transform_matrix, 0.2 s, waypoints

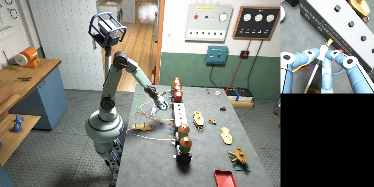R 468 86 163, 56 12 -82, 27 -96 4, 7, tips 0 -24 145, 7 0 148, -3 1 146. Base. Camera 352 -1206 1196, -7 82 -57, 100 9 1
matrix: 0.783 0.268 0.561 0.468 0.242 -0.963 0.121 0.086 0.573 0.041 -0.819 0.163; gripper: 0.007; thumb: 0.000 -0.024 0.145; index: 0.007 0.000 0.148; middle: -0.003 0.001 0.146
base: 0.000 0.000 0.000

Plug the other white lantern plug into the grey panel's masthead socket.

matrix: 0.787 0.260 0.559 0.464 0.234 -0.965 0.120 0.088 0.571 0.036 -0.820 0.151; gripper: 0.018; thumb: 0.000 -0.012 0.140; index: -0.016 -0.009 0.132; middle: 0.016 -0.009 0.132
